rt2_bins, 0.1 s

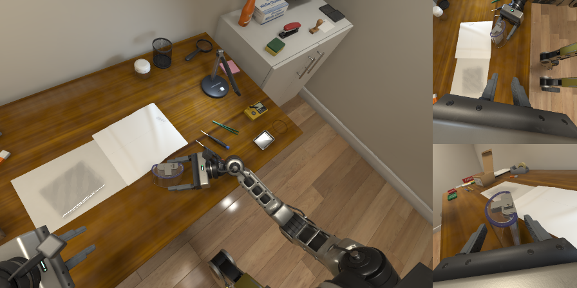R 523 -95 55, 51 80 -31, 85 -53 0, 80. L 461 168 253, 14 -55 -82, -97 10 -23, 30. Camera 340 73 780, 22 -44 -87, -63 -75 22

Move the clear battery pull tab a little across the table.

0 123 118 136 128 128 128 69 128 128 128 128 128 128 185
